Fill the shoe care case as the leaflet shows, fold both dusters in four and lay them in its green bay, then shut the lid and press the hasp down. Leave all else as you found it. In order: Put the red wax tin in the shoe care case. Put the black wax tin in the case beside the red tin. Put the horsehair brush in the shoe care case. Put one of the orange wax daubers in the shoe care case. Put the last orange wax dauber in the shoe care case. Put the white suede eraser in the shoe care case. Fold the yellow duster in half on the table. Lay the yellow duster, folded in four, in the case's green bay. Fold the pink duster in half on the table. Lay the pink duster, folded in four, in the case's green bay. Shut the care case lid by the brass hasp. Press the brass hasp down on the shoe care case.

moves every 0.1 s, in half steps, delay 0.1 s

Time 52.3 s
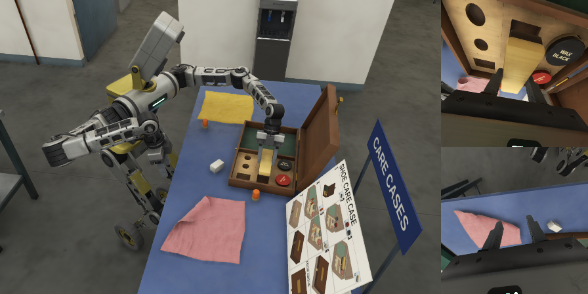C541 R455720465519598500500500600050e377681445 L552741497490589455598500479047e527692587

L500524502
L500520500
L500516500
L500508500
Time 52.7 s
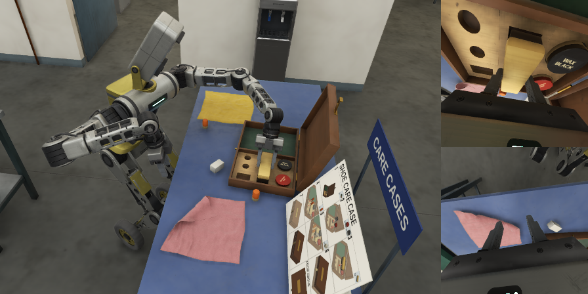C541 R455720465519598500500500600050e377681445 L552746497490589455597500478047e528695588

hold
hold
L500506500
L500510500
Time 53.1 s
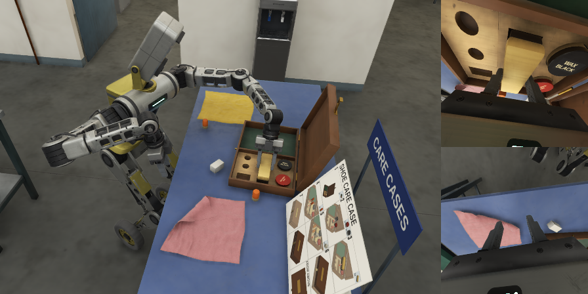C541 R455720465519598500500500600050e377681445 L552747497490589455597499478047e528695588

L502514500
L502512500
hold
L502504500500500500510
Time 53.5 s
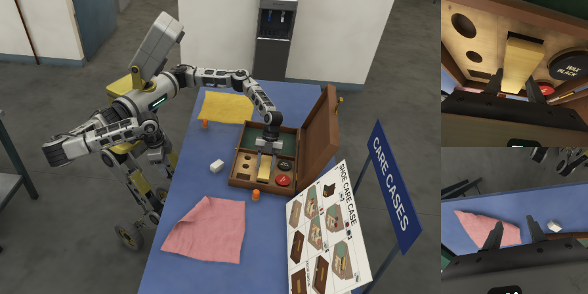C541 R455719465519598500500500600050e377681445 L552749497490589455598500478047e528696588

L502504500500500500506
hold
hold
hold
hold
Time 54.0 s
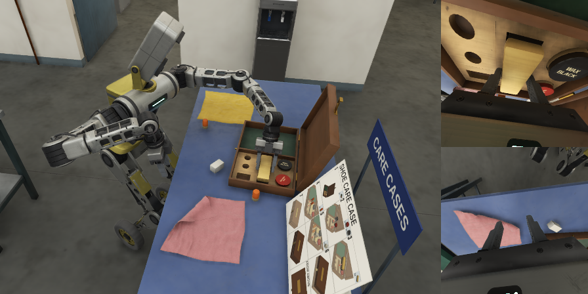C541 R455720465519598500500500600050e377681445 L552750497490589455598500478053e528697588

L500482500
L498462500500502500503
L493440507500504500500
L484430517500510500500e497462521
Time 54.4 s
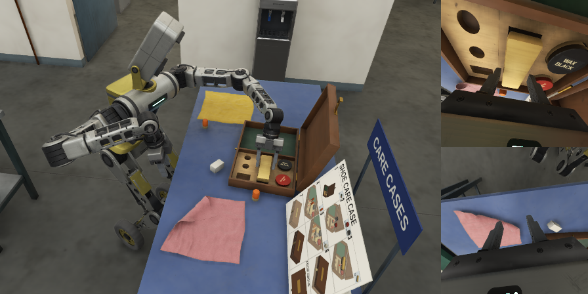C541 R455720465519598500500500600050e377681445 L552744497489589455597500477056e528695588

L458446547500524500500
L432474575502540500500
L421492591500550500500
L417500595500552500500e505504586
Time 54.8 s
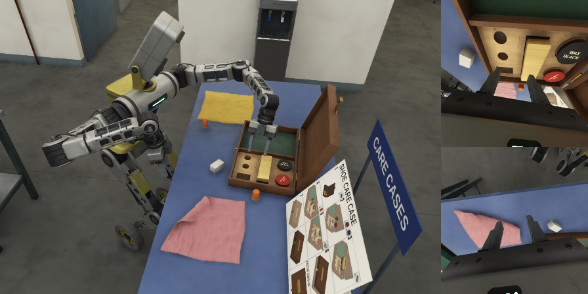C541 R455720465519598500500500600050e377681445 L541734509481589458590499456056e529690598

L415504598502552502500e498502581
L415502598502554502500e495508574
L416502600500554502500e491510574
L416502600500552502500e488508569
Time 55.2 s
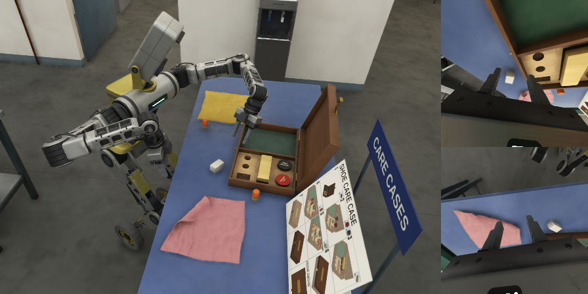C541 R455720465519598500500500600050e377681445 L523734530466589469566499425056e529691616

L416502600502552502500e485508565
L418502599502554502500
L418502601500554502500
L420504601500554502500
